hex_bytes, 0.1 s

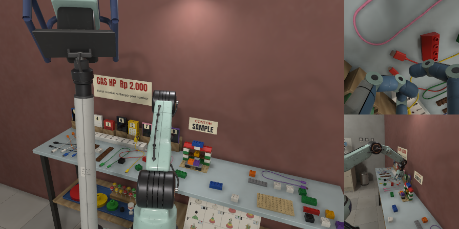R -65 764 1276, -21 98 -4, -96 -21 -20, 23, tips 0 16 115, 18 10 133, -19 11 133. Base. Camera 829, 1 39 92, 100 -4 0

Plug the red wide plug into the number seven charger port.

800800800800800800CBD8008247D3800800800800800800800800800
